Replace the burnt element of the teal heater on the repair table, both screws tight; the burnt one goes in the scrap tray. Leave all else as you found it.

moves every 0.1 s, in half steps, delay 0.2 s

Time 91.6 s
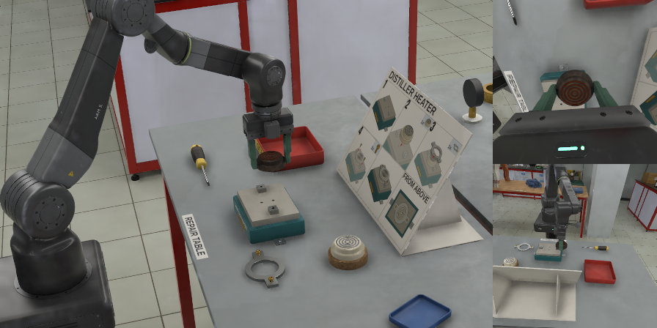C527 R497726693500600500597500524071e428618656

R515498602
R516496601500502500500
R516496601
R518498602
R516498601
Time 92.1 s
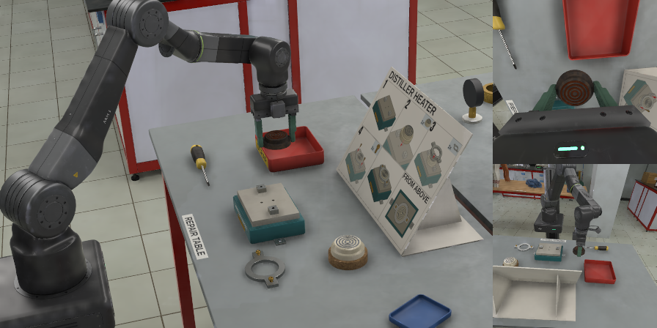C527 R501726719500600500597501522071e432631672

R515506598
R514516589
R510532560
R505540528
R500526507
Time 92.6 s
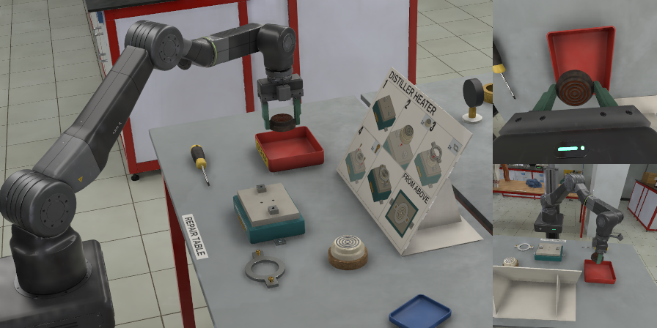C527 R505729745499600500597501522071e437652687

R498506499501502498500
hold
hold
hold
hold
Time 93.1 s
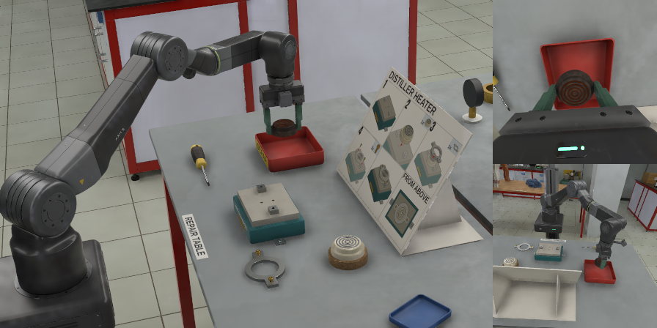C527 R506734747500600500598500522071e437654688

R499496497
hold
R499496497
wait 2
R508514498
R516534499
R511548498
R503548499
R497540498
R497526498
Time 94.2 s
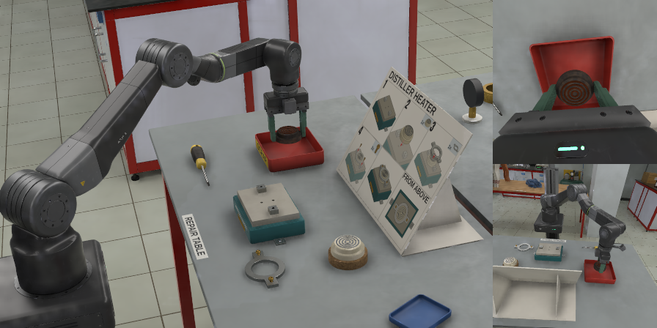C527 R508742747500600500598500521071e440661689

R498512499
hold
hold
hold
R498498496500500500513
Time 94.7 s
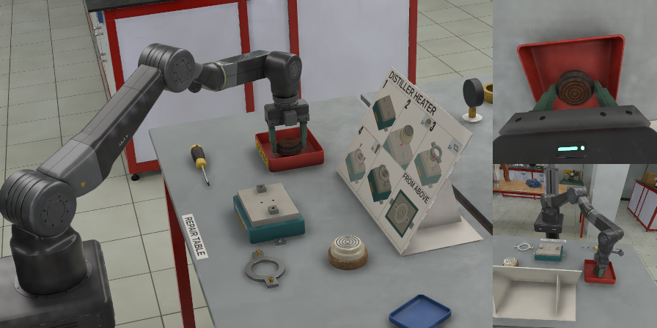C527 R508748747500600500598500522071e440662690

hold
hold
hold
hold
hold
R499482497
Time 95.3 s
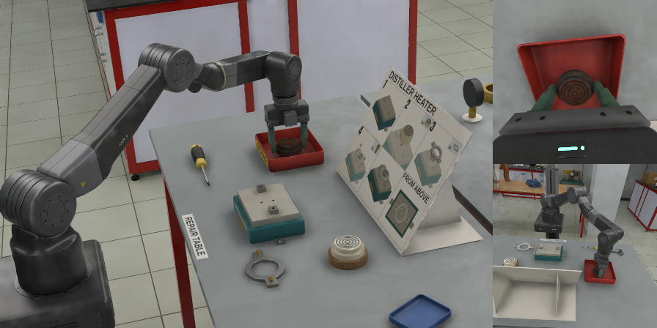C527 R508748747500600500598500522084e440662690

R499452494
R501424488
R501406481
R507416458500498500508
R514444427
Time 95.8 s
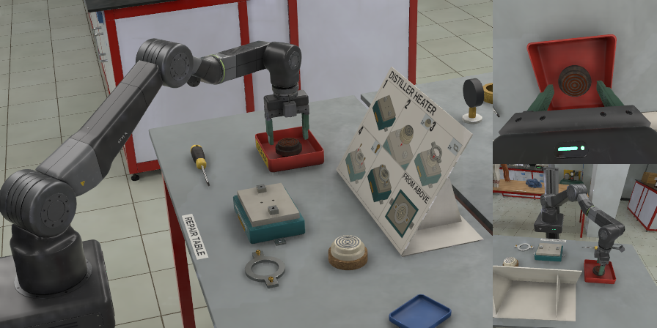C527 R509736746500600500598500522084e439655687

R518472403
R518488396
R519496394
R519498394
R519498394
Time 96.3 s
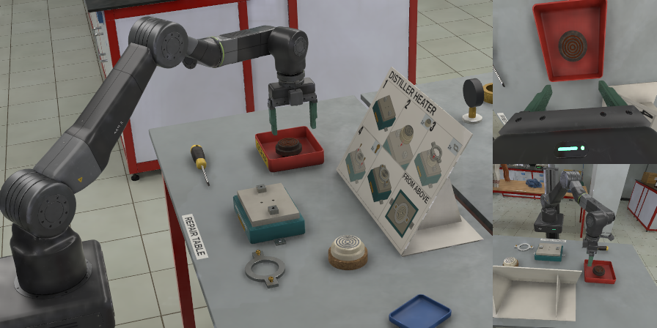C527 R513726724500600500597500522092e440639673

R519498394
R519498394
R517498393500498500500
R519498394
R519498394
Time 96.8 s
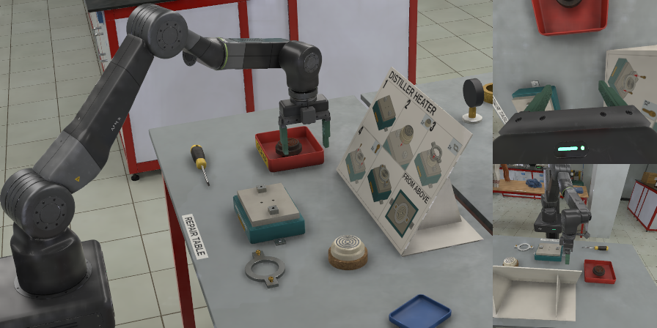C527 R519726696500600500597500523092e442629658

R519498394
R517500393
R519498394
R519498394
R519500394
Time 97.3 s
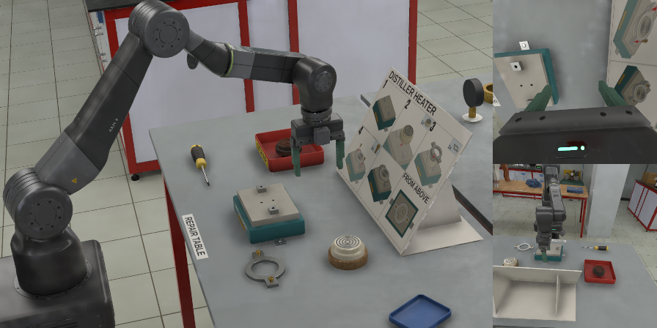C527 R525726664500600501597500523092e445625644

R518498396
R518498396500498500500
R519498394
R520506397
R517516400
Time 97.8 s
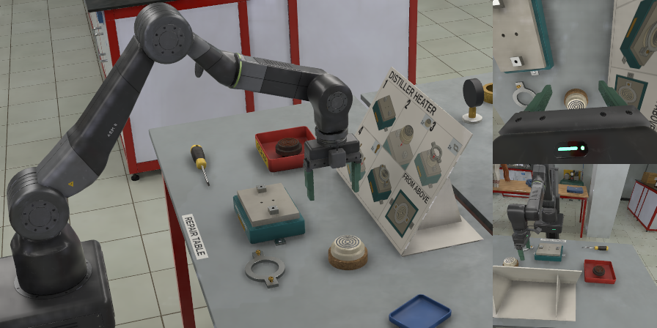C527 R531726638500600501597500524092e449624631

R514530423
R508544457
R500538486
R498518496
R498502499498500499500
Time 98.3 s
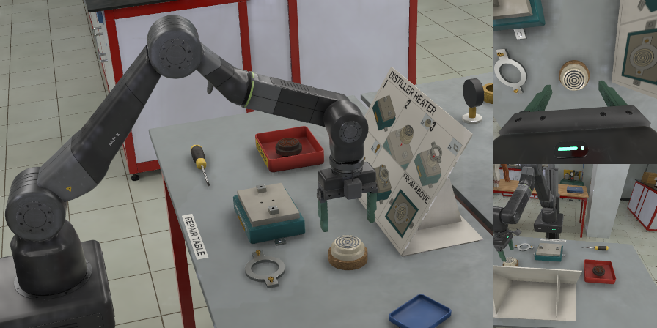C527 R535734619500600501597500524092e455629623

R497498501
hold
hold
hold
R498498503
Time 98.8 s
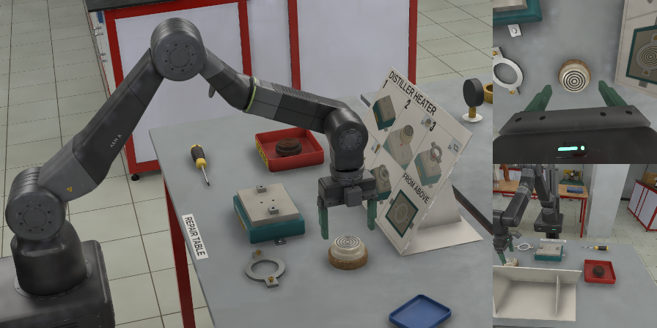C527 R535735619500600500597500524092e455629623

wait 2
R497500501
hold
R497504501
R497526501
R497550501
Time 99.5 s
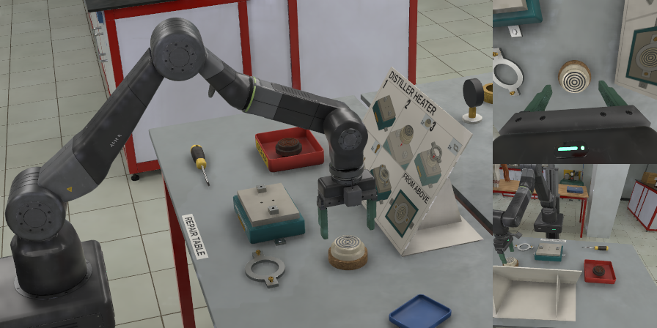C527 R534736619500600500597500524092e455629624

R498554499
R498542499
R498522499
hold
hold
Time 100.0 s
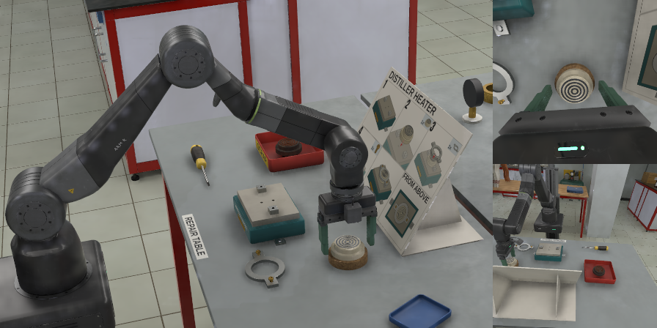C527 R534747619500600500597500524092e459634624

R497498501500500500460
R497498501500500500460
R497498501500500500460
hold
R500498500500500500460
R500498500500500500460
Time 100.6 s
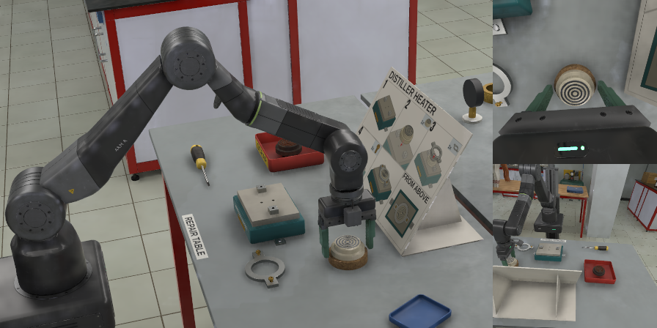C527 R534747619500600500597500524072e459634624

R497496501500500500490
R497482501500500500490
R497460501500500500490
R496436502
R493420507
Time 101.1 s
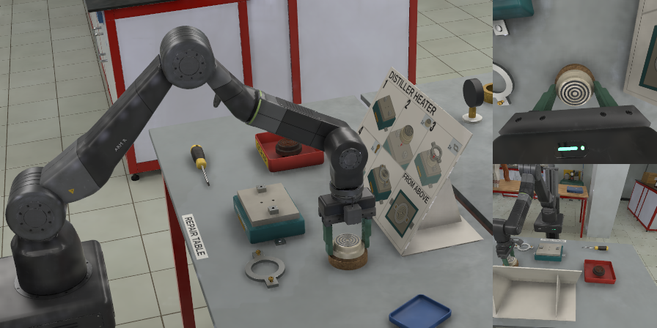C527 R534743619500600500597500524071e458632624

R476416525
R457426546
R439454565
R428482574
R424496579
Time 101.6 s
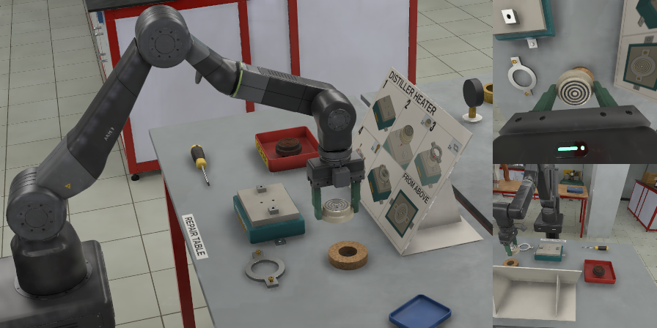C527 R526725628500600500597500524071e445620627

R423496581
R423496581
R423498581
R423500581
R426506576
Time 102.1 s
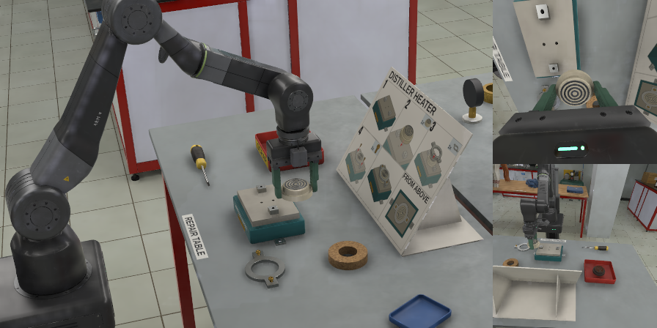C527 R505725650500600500597500524071e431612636

R446520555
R467532533
R485524514
hold
hold
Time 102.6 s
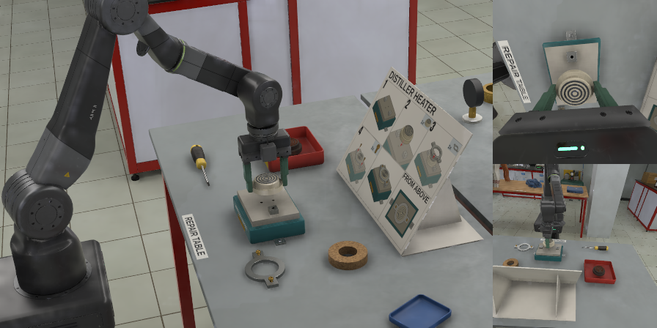C527 R493730663499600500597500524071e426611642

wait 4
R499498497
hold
hold
hold
R497514501
